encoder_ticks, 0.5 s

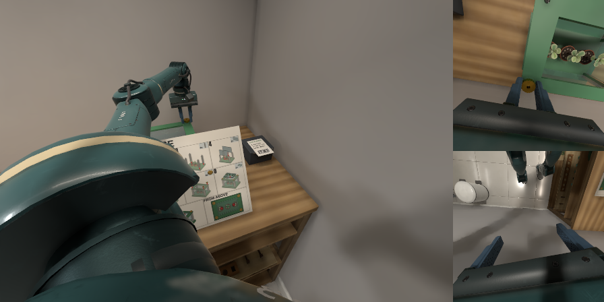R joints 131 39 -94 114 -52 97 -104, 329 -126 383, 0 0 -100, 0 100 0, 110. L joints 81 75 -74 34 -98 92 -151, 363 737 167, 0 1 -100, -94 33 0, 26. Torso joints 483. Base. Head 53 38. Camera 81 68 543, 47 62 -62, 80 -61 0
3535,2494,980,3344,1454,3153,866,110,2968,2896,1207,2430,937,3092,334,26,483,0,0,2048,2648,2485

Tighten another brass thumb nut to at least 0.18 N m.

3535,2494,980,3344,1454,3153,866,110,2968,2897,1207,2433,937,3091,207,0,483,0,0,2048,2647,2485
